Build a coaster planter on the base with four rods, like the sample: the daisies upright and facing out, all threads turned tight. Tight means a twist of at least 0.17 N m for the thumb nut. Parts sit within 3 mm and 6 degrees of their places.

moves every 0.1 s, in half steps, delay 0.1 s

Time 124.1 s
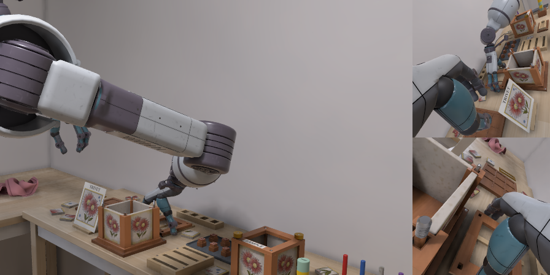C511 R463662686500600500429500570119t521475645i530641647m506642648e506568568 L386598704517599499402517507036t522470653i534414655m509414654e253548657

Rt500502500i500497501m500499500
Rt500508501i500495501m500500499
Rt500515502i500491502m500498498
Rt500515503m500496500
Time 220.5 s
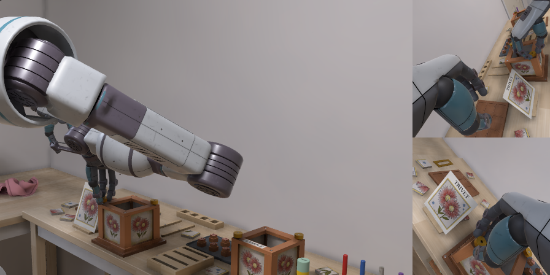C511 R422627656506600500533498594016t520539653i535576654m508576654e509582570 L379600713517599498402517508037t522470653i534413655m509414654e246512680

Rt500495500i500505500m500505500
Rt501495500i499507500m500506500
Rt501497500i499504500m500504500
Rm501501500
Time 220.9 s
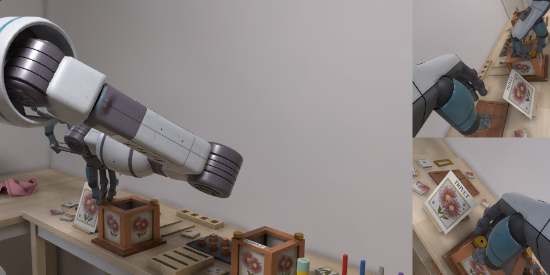C511 R422628656506600500533498594026t521534653i534581654m508582654e509582570 L379600713517599498402517508037t522470653i534413655m509414654e246512680

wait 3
R500500500500498500500
R500500500500496500500
R500500500500494500500e507488499
R500500500500486500500
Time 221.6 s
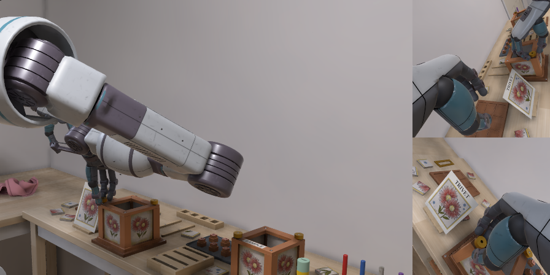C511 R422628656506600500532498595027t521534653i534582654m509582654e509582570 L379600713517599498402517508037t522470653i534413655m509414654e246512680

R500498500501474502500
R502500499500444503500
R503498498499416506500e555422441
R506496498499410508500
